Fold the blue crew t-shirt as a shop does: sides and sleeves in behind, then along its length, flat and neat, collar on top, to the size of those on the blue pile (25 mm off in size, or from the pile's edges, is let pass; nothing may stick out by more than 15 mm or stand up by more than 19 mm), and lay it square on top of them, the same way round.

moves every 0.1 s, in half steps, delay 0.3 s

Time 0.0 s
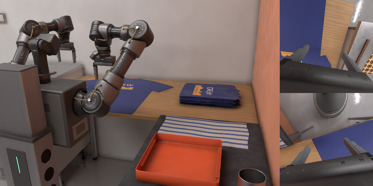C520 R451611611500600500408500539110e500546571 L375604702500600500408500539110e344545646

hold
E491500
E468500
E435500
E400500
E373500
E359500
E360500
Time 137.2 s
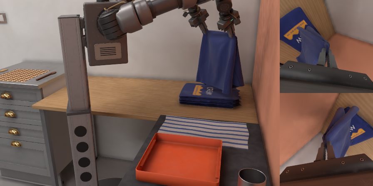C520 R621559622540579547426558466007e563501536 L599560670552582525574443534007e523482694

R515494494503512491500 L539494505505514491500
R515496494503512491500 L539496503506514489500e504506501
R515496494504514489500 L539496503504512489500e503506503
R515496494504514489500 L538496500504514489500
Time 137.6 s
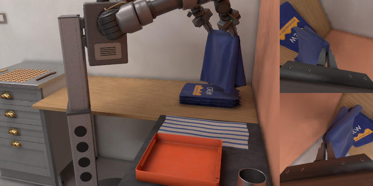C520 R624558621550575544427564475007e563501534 L607559671559577522573436525007e524485695

R512496496503514491500 L538496500503514491500
R511496498503514491500 L539496503503514491500
R513498498503514491500 L539498503502512488500
R514500496503514491500 L540498501502512488500
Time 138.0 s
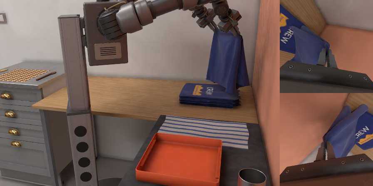C520 R627558619558570542429569483007e563502534 L615558672566573519571431517007e525486696

R514500496501514490500 L540498501503514491500
R513500498502514488500 L540498501503514491500
R513500498502512488500 L538500500502514488500
R511500498501512490500 L539500499500514487500
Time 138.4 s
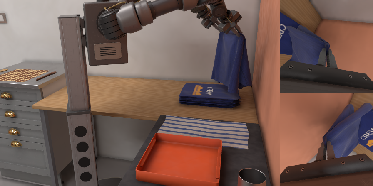C520 R630557619567565537433574492007e563502535 L623558672573567514567426509007e526490697

R513500498500514489500 L539502499501514490500e508534513
R513502498500514489500 L540500499501512490500
R513504500501514490500 L540502499500512489500
R515502499501514490500 L540500499500514487500
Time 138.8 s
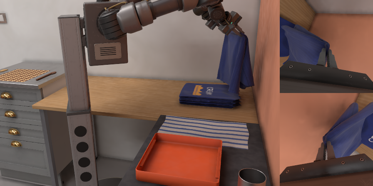C520 R633557619574559531438579498007e564504538 L632558672578562507562421502007e527494699

R513502498500514489500e496502528 L539502499500514487500
R513502500500514489500 L537504498500514489500
R512502502500512489500 L535502497500512489500
R510502501499512491500 L535502497500512489500
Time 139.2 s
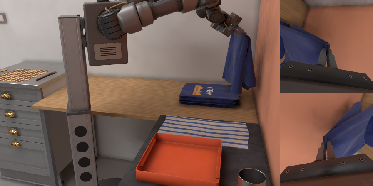C520 R637558618582553522445583505007e563505545 L641559672584555499555416495007e530502701

R511502500499512491500 L533502497499510491500
R511502500499510491500 L529502495498510493500
R508504501498508493500 L527500497499510491500
R506502500498508493500 L522502497501508492500
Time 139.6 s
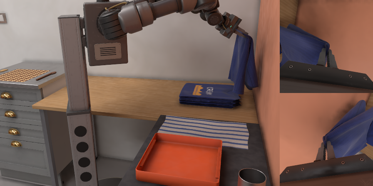C520 R639559619587547514451587509007e563507551 L649560672587549492549413491007e532508700

R506502500500508494500 L520502498500506494500
R506500502500508494500 L518502498499506496500e508526494
R504502499499506496500 L516500497498506495500
R504502499499504497500 L513502498499504496500
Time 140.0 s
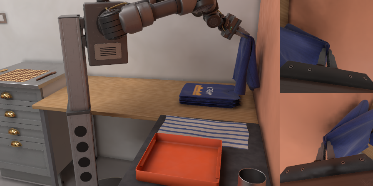C520 R641560619590543510456589511007e563509554 L654560671588545487544411489007e534512698

R504500501499504497500 L511500498499504496500
R502498501499504497500 L510500497
hold
hold
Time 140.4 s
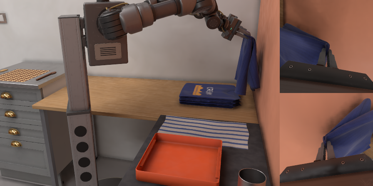C520 R642560619591541506458590512007e562510557 L657561671589543483541410488007e535516697

hold
hold
hold
L497496501
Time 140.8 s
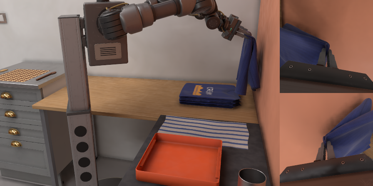C520 R642560619591541504459590512007e562511559 L658561671589542482541409488007e536518696

R498498499
hold
hold
hold
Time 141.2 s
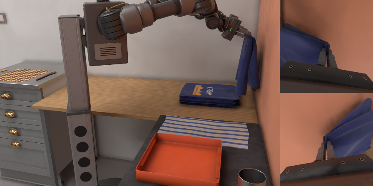C520 R642560619591541504459590512007e562511559 L658561671589542482541409488007e536518696

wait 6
L500500500
R501504498 L501502498
R501508498 L503506499
R503512499 L503512499
R503514499 L503516499
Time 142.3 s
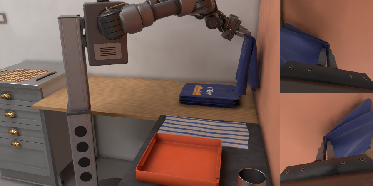C520 R642560619591541504459590512007e562511559 L658561671589542482541409488007e536518696

R503520499 L501520498
R501524498 L500522500
R498528499 L497528501
R494530500 L496530501
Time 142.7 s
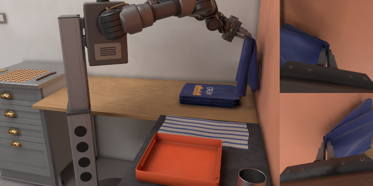C520 R643562619591541504459590512007e562512559 L658563670589542482541409488007e536519696

R488530504e500514506 L489530502
R481526506e499510508 L481526506
R474516508502500501500e501506509 L473518510500502500500
R469510510501500503500 L470510508499502502500
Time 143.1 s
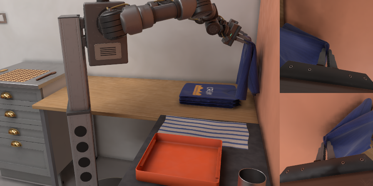C520 R643568619591541504459590512007e563516559 L658569670589542482541409488007e536523696

R466504512 L467504510
R463504510499502502500 L465502509501500503500
R465504509499502502500 L464504511
R464506511501500504500 L464504511501502503500
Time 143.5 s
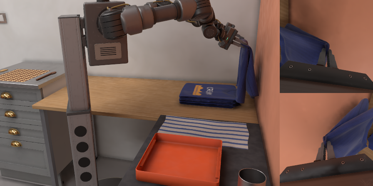C520 R638573621591541505458590513007e563518560 L654573672589543482541410488007e534524701

R466506512 L464506511
R464506511501502503500 L465504509499502502500e480482527
R465504509501502503500 L465506509499500504500e483486524
R465504509501502504500 L466504512501500504500
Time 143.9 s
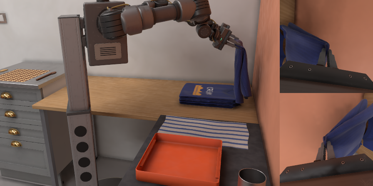C520 R631574623590543504457589513007e562518562 L646574674588544482542410487007e530521709

R467506510501502504500e493500521 L466506512501502504500
R466506512501502504500e488488521 L467506510
R466506512501500504500e488480523 L467508510501502503500
R467506510501500504500e486474523 L467508510501502504500
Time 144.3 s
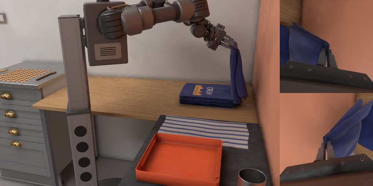C520 R623575625589545504455588514007e561520565 L639575677587546481544411487007e526518714

R470510508501502504500e484480526 L468510508
R470510508501502504500e484480526 L470510508501500504500e482504521
R469514510500502506500e483482526 L470514508501500504500e481514525
R470516508500502506500e483480526 L471516509501502504500e479516524
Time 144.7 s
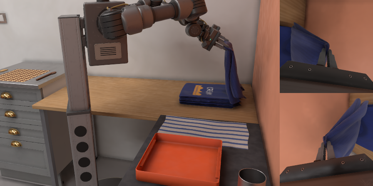C520 R617577627587548504452586515007e559516570 L632577679585549480547413486007e522517719

R470518508502502507500e483482526 L471518509501502504500e483508519
R470518508e483486526 L471518509501502504500
R471520509501500504500e483488524 L470520507501502504500
R472522507502500507500e487492519 L471520509500502506500
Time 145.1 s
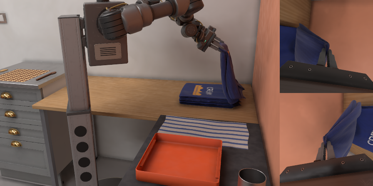C520 R610580629586552503449584515007e555512576 L626580681584551480549414485007e518519724

R474522508502502507500e493506514 L472522507502502507500
R474522508500502506500e496514511 L474524508
R474524508500502506500e494510511 L475524506501502504500
R475524506502502507500e497512508 L476524509500502506500
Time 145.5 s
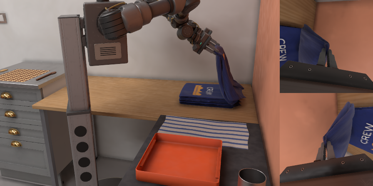C520 R604584631583555504445582517007e552511581 L619585683581555479553416484007e514519728

R477522507502500507500e500514506 L477522507
R477524505500500506500e497512509 L477524505501500504500
R481522506501502504500e497516509 L482524504501500504500
R483522505501502504500e497514509 L485520506501502504500
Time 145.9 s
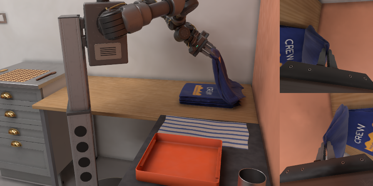C520 R599589633581559503442579518007e551513583 L615589684579557479555418483007e512521730

R486518504501500504500 L486518504
R489514502501500503500 L489514502501500503500
R491510501501500503500 L491512501501500503500
R494508500 L493508502e494512506
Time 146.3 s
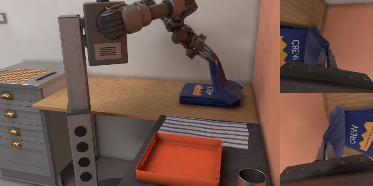C520 R595594634579562503439577519007e551516585 L611594685577560478557420483007e511522732

Le494512506
hold
hold
hold
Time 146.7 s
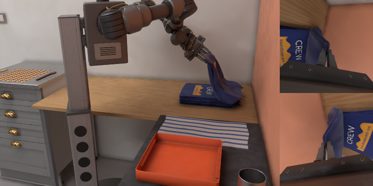C520 R593596634577563503437576519007e551517585 L609597686576561478558421482007e510524732

hold
R500500500
L501500498
hold
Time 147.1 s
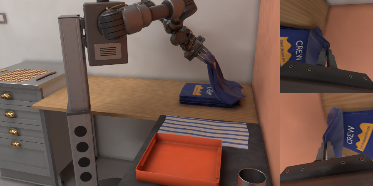C520 R593596635577563503437576519007e551517585 L609597686576561478559421482007e510524733

hold
hold
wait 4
R496502499 L498502499
R494506500 L496506501499500502500
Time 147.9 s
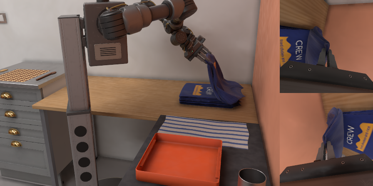C520 R593596635577563503437576519007e550517585 L609597686576561478558421482007e510524733

R490510503501502503500 L490510503
R488514504501502504500 L488514504499502502500
R483518505501500504500 L483520505501502504500
R482522504501500504500 L482522504
R481524506501500504500 L480524504501500504500
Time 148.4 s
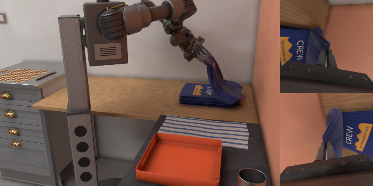C520 R592598635577564503437575520007e550518586 L608599686576562478559421482007e510525733

R479526505502500507500 L479526505501500504500
R479528505502500507500 L478526507502500505500
R479526505502500505500 L478526507502500505500
R478526507502500505500 L479528505501502504500e488522511
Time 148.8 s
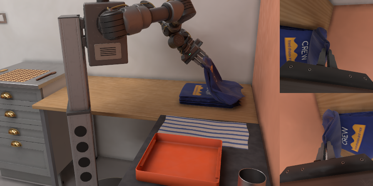C520 R588604636574567503433572520007e550522587 L604604688573564478562424482007e508527735

R477528507502500507500 L479528505501500504500e486526510
R479526505502500507500 L478526507502500505500
R479526505502500505500 L479526505502500505500
R479528505502500505500 L477528505502500505500
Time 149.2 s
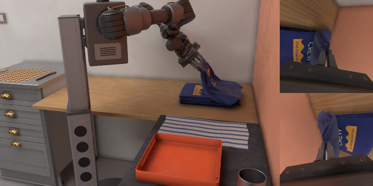C520 R584609638571570504431569521007e549525588 L600609689571567478564426481007e506530736

R479528505502500507500 L479528505501500504500
R477528505502500507500 L478528507501500504500
R478528507502500507500 L478528507502500505500
R478528507502500507500e493512508 L479528505502500507500
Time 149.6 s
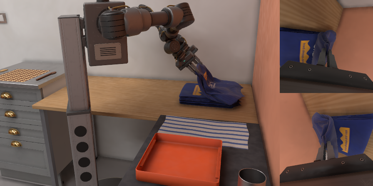C520 R580614639568573505428566522007e549529589 L595615690569570479567428480007e505533737

R479528505502500507500 L479528505502500507500e497506501
R480526504502500505500 L479526505e497502501
R481526506502500505500e497524501 L481524506501500504500e501500498
R477532505502500507500e498534499 L479534505502500507500e497512501
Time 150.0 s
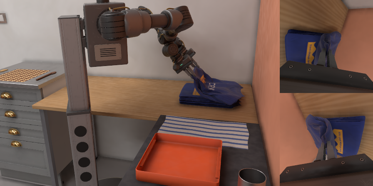C520 R575621640565576506425562523007e548532590 L591621692566572480569431479007e503536738

R481528506502500507500e498526499 L481528506502500505500
R481528506502500507500e498524499 L479530505502500505500e490520505
R479528505502500507500 L479528505502500505500e487524506
R479528505502500507500 L481528506502500507500e490520505
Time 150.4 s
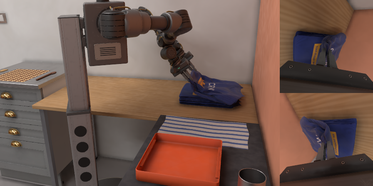C520 R571626642561579507422558524007e547537591 L587627693563575481572434478007e503537738

R481528506502500507500 L481528506502500507500
R482528504502500507500 L482528504
R482530504502500507500 L481528506502500505500
R481526506504500508500 L481526506502500505500
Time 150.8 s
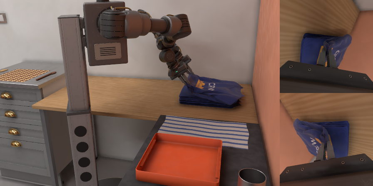C520 R567632643557581508420554525006e547542591 L583633694560578482575437477007e501541739

R481522506 L482522504502500505500
R482518504502500505500e499518496 L482518504501500504500
R483514505501500504500e499518496 L485514506501500504500
R489512502501500504500 L488512504
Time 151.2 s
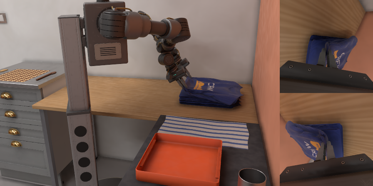C520 R563638644553584509417550526006e546546591 L579639695557580483577440477007e500544739

R493508502 L491508501
R496504501
hold
hold
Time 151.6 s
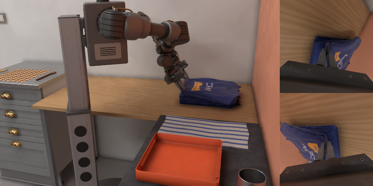C520 R560641645551586510416547526007e545549591 L576642696555581483578442476007e500545739

hold
L500500500
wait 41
R500490500501500503500 L500492500501500503500
R503480499501500504500 L501482498
R505470498500500506500 L503470497
R506464496500500506500 L503462497499500502500
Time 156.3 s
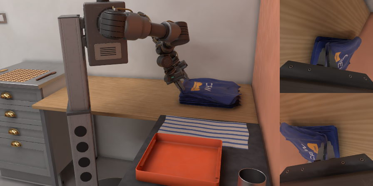C520 R560642645551586510416547526007e545549591 L576642696555582483578442476007e500545739

R506452494499500508500 L506450496499498502500
R509444493499500508500 L505444493501498503500e503458503
R512434489498500506500 L507434492501498503500e503454503
R515430488497498503500e511434491 L508428488500496500500e503456499
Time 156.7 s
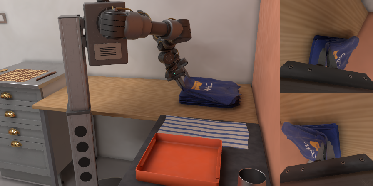C520 R561636645548587510414544526006e548546589 L577637696554582484579443476007e499542740

R516426484496496501500e505414498 L507426486500494500500e502454501
R517424481494496498500e502406494 L505424485500494500500
R519424477494496498500e502416488 L507424481501494498500
R519426475495496496500e499418485 L508424477499494497500
